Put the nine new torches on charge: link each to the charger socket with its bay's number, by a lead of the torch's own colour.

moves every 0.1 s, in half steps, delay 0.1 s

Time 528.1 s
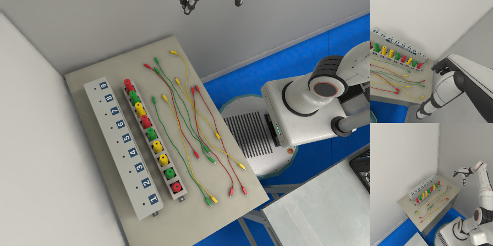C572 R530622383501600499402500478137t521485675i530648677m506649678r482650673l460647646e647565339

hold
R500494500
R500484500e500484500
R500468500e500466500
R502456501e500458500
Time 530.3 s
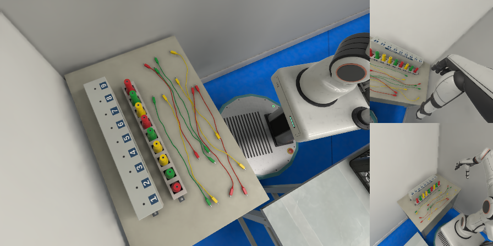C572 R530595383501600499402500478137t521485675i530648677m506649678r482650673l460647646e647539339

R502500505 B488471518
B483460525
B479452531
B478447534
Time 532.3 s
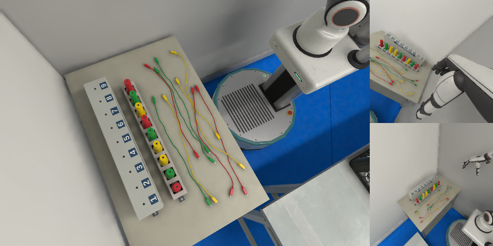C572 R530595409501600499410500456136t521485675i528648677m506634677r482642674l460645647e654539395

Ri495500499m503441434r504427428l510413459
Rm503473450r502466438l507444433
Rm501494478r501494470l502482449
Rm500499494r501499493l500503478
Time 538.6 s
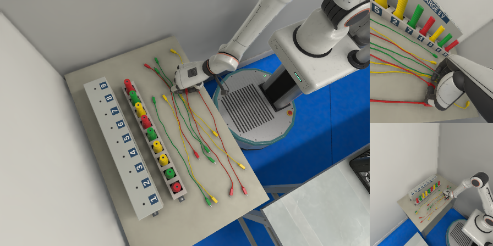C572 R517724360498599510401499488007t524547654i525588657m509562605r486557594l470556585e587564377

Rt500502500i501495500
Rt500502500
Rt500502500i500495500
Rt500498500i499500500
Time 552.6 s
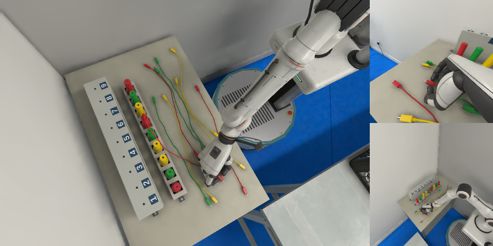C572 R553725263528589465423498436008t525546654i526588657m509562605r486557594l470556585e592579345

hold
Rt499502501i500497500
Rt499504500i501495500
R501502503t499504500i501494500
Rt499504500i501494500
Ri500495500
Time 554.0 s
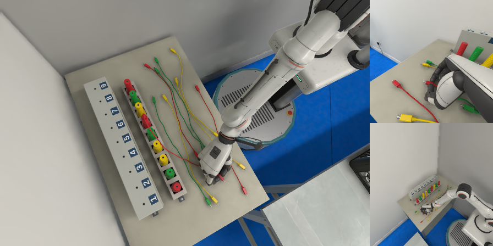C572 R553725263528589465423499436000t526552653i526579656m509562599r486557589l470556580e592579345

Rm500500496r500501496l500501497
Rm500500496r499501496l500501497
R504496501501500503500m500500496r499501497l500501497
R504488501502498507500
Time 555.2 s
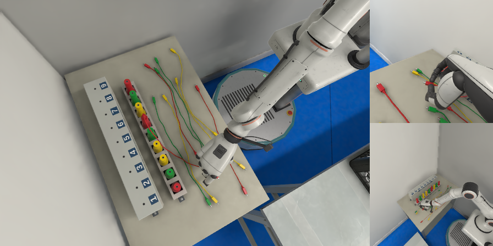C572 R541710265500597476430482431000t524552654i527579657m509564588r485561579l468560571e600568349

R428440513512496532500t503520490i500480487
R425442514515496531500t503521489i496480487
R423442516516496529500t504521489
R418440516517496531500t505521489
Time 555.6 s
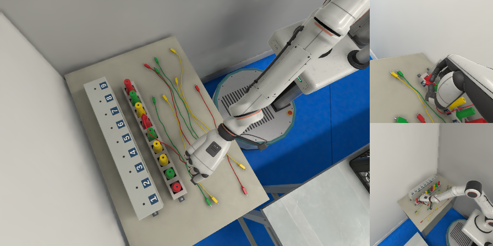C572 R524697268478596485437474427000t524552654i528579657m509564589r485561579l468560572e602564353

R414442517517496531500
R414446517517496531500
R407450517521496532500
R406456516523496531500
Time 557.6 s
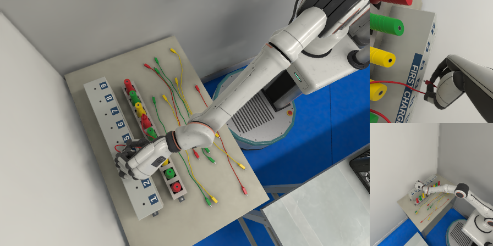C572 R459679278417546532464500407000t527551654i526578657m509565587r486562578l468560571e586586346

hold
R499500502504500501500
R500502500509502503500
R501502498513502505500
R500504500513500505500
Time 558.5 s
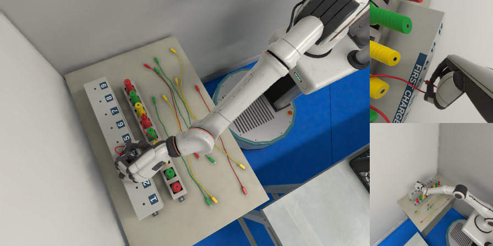C572 R458681278416540537464508407000t527551654i526579657m509564588r486562579l469560572e586589344

R501504503500500500500
R496506501
R497508503
R502508505497500501500t501512495i502489494m500500501
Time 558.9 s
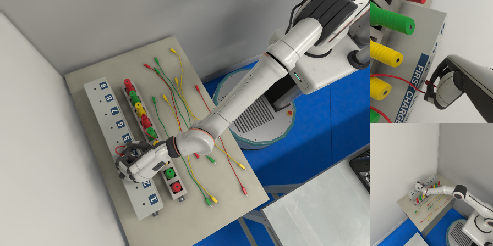C572 R458682278416540537464508407000t527551654i526578657m509564588r486562579l469560572e586590344

Rt502514493i503487492
Rt502517492i503485491
R501506504t503519491i503482490
Rt504521489i504480488
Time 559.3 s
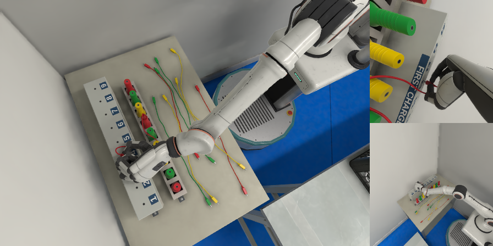C572 R458682278416540536464507407000t526551654i526579656m509564589r486562579l469560572e585590344

Rt504522489i504479487
Ri501478486
Ri504478486
hold
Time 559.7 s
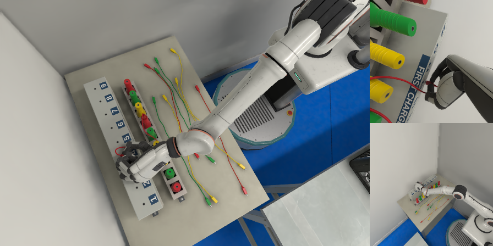C572 R458683278416540536464507407000t525552654i526579657m509564589r486562579l469560572e585591344

hold
R500506506498500499500
R500508506497500501500
R500510506497500501500
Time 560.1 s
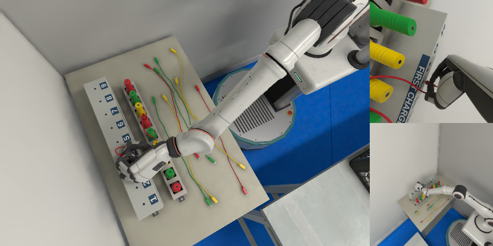C572 R458683278416540536464507407000t526552654i526579657m509564589r486562579l469560572e585591344

R500512506
R501514509
R501516509498500499500
R501518509497500501500
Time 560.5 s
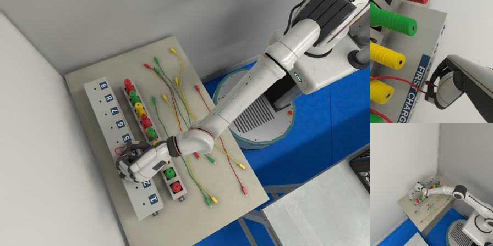C572 R458683278415540535464505407000t525552654i526579657m509564589r486562579l469560572e585591344

hold
R499514508
hold
hold
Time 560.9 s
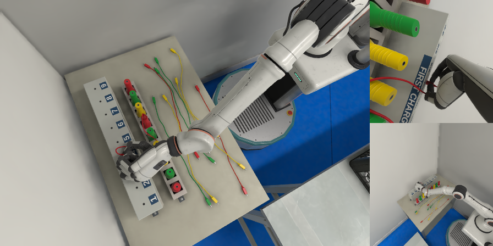C572 R458684278415540535464504407000t526552654i526579657m509564589r486562579l469560572e585591344

R501502504t502513493i503486492
R501492503500500500500t500502499i500497499
R503490503t500499500i500501500
R504490501499500502500t500498500i500502500
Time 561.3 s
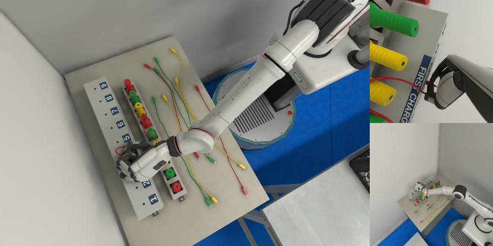C572 R458684278415540535464504407000t526552654i526579657m509564589r486562579l469560572e585591344

R509484499t500498500i500502500
R516482495t500497500i500502500
R525478494t499495500i499507499m500499505r500498503l501498503
R528476493t499497500i499506499m500498510r500498505l500499505
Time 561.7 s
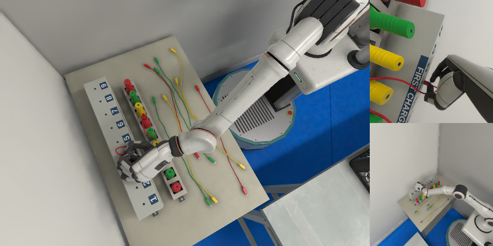C572 R460681277415540535464503407003t526549654i526582658m509564589r486562579l469560572e586589344

R525472494498498499500m500497511r500497510l501497508
R518476504498496499500t499500500m499500509r500499506l500499504
R497472533m499500506r500500505l500499503
R478466564497500501500r500500503l500500502
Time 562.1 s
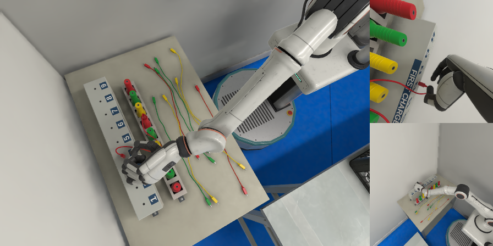C572 R465676276414540533466503406008t525546654i525588657m509561601r486558588l469557579e590583345

R462464591497502501500m500500503
R456466603498504499500i500499500r500500503l501500502
R458470610496504499500r500499502l501500502
R466472611495504496500r500499502l501500502
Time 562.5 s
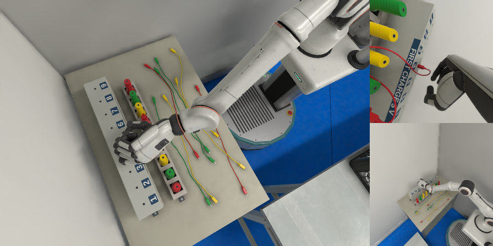C572 R459670290414539533465501406008t524546654i525589657m509561604r486559591l469557581e588575354

R477476617496506494500
R487480616494506494500r500499501l500499501
R502492617492506491500l500499501
R513500617493506489500
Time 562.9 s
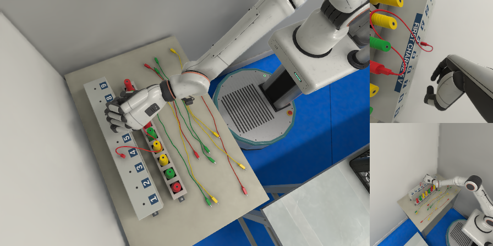C572 R453665314416543533462499407008t524546654i525588657m509561605r486558593l470557583e588567367

R525512612492508487500
R532522610490508486500l501500501
R539528607490506486500
R541532601491506484500
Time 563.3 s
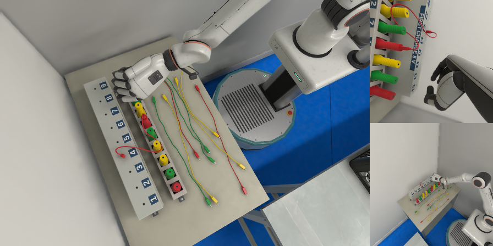C572 R458668342423554533458496409008t524546654i525588657m509561605r486557594l469556584e591560378

R546536600491508482500
R550540600491508482500
R553542597491508482500
R554542595491508482500
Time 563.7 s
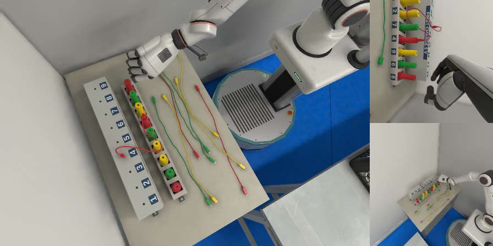C572 R468676364431565532454495412008t524546654i525588657m509561605r486557594l470556585e594556388

R554544590489508482500
R557546592490508480500
R556544589490506480500
R557544587490506480500
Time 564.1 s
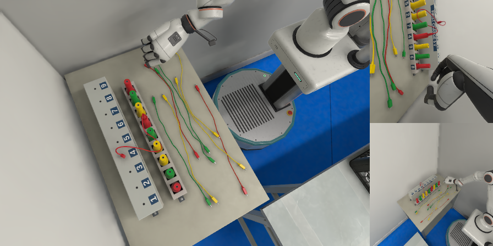C572 R481686384442576530448494415008t524546654i525588657m509561605r486557594l470556585e595554397

R557546587488508479500
R559548588487508476500
R557552585488508475500
R552554577486508474500
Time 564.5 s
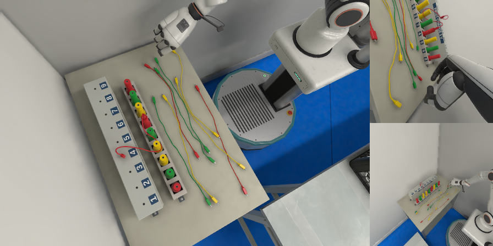C572 R494697403456586525444495417008t524546654i525588657m509561605r486557594l470556585e594555407

R536548555485506476500
R521538532488506479500
R506526513493504485500
R499514502497502490500
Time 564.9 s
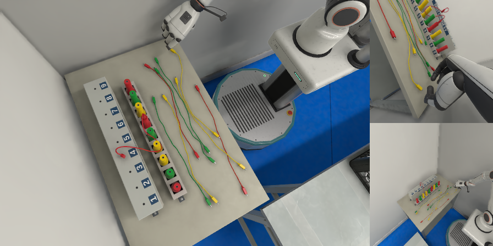C572 R503708415473595517439496421008t524546654i525588657m509561605r486557594l470556585e590560416

R499506497499502496500
hold
R503498499500500500500
hold
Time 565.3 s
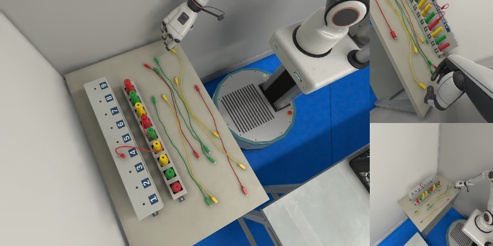C572 R503710416478596515438498422008t524546654i525588657m509561605r486557594l470556585e589562417

hold
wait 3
R501498496
hold
hold
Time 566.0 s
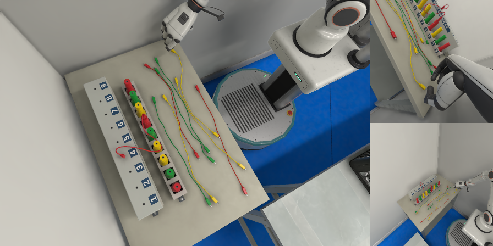C572 R503710415478596515438498422008t524546654i525588657m509561605r486557594l470556585e589562417

hold
R496528499
R494558500
R496560501
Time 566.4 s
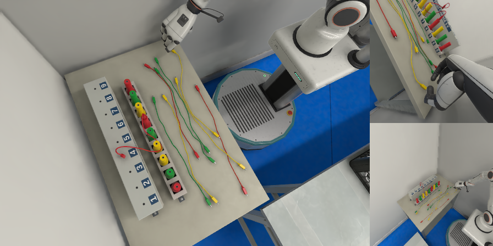C572 R502715415478596515438498421008t524546654i525588657m509561605r486557594l470556585e587563417

R499542502502500501500
R500524500
R503516499
R502508501
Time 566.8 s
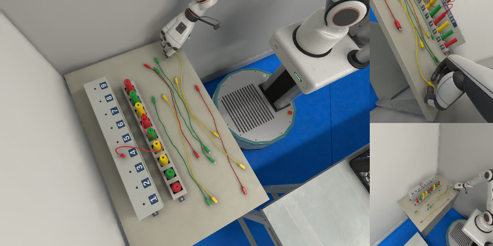C572 R502723415478596516438499421008t524546654i525588657m509561605r486557594l470556585e581570419

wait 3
R503500499
hold
Ri500499500
hold
hold
R502502501t500504500i501495500
hold
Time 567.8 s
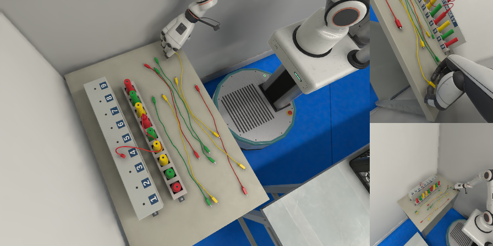C572 R502724415478596516438499421008t524546654i525588657m509561605r486557594l470556585e580571419

Rt500504500i500495500
Rt500503500i500496500
Ri500496500
Rt500503500i501496501
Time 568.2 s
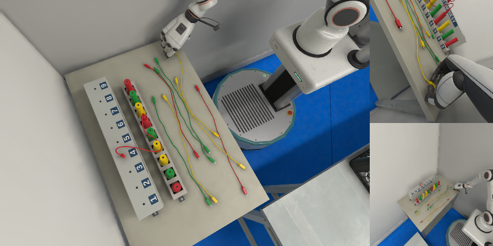C572 R502724415478596516438499421000t524550654i526583656m509561605r486557594l470556585e580571419

Rt500502499i500497499l500500499
Rt502511494i502490494m500500497r500501496l500500497
Rt503519489i504482489m500500495r500500496l501500496
Rt503521489i504481489r500500496l501501496
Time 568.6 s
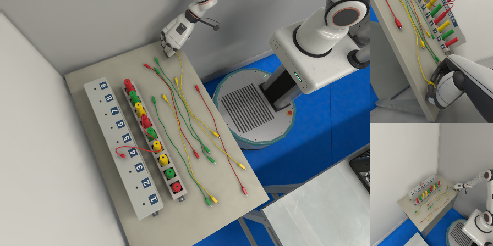C572 R502724415478596516438499421000t525552654i526580655m509561604r486557593l470556584e580571419

Rt503521489i504480489m500500495r500500496l501501496
Rm500500496r500500496
R502502501m500500496r500501496l500501497
Rt503522488m500500496r500501496l500501497
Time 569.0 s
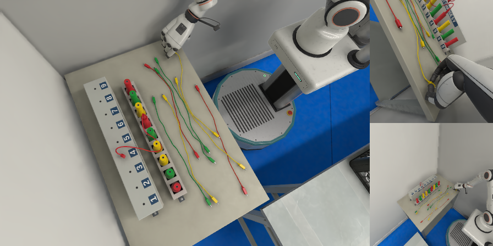C572 R502724415478596516438499421000t525553654i526580656m509562598r486557587l470557578e580571419

Rm500500496r500501496l500501497
Rm500500496r499501496l500501497
R502500501497502501500m500501496l500501497
R502494501494506500500r499502498
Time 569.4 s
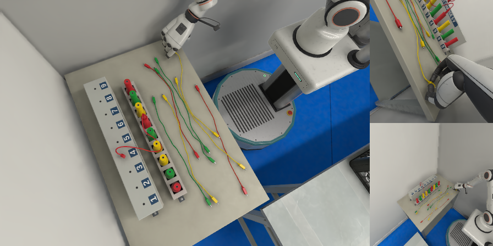C572 R502724415478596516438499422000t525553654i527580656m509562593r486558583l470558575e580571419

R500484500487512500500
R498470495480518502500t502520489i503481489m500502498r500502498l500501499
R492460480474524502500t502516492i503485492m500502498r500502498l500501498
R483454463468528502500t501514493i501487493l500501499
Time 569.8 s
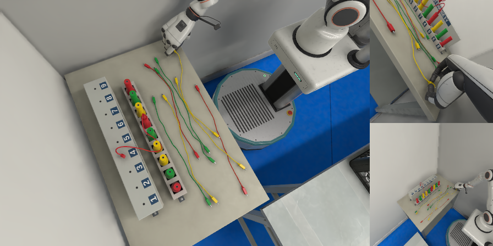C572 R501721415479597509431491428000t525553654i527580656m509563590r486560580l469559573e582570420

R476452445464530500500t502515492i500485491
R473456436464528500500t503518491i501483490
R470454428462528500500t504520489i504481488l501499501
R467456423462528500500t505521488i505480487m500500501
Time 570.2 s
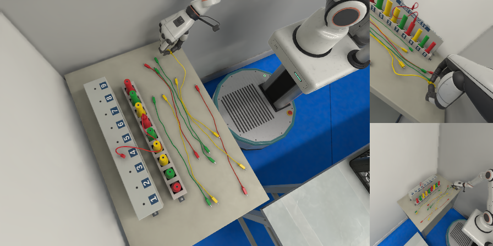C572 R496712403478597488417476449000t523553654i526580656m509565588r486561579l468560571e583567417

R466458421461528502500t504523488i503478487
R467458419460528501500
R465458416460528499500
R465458416460526499500
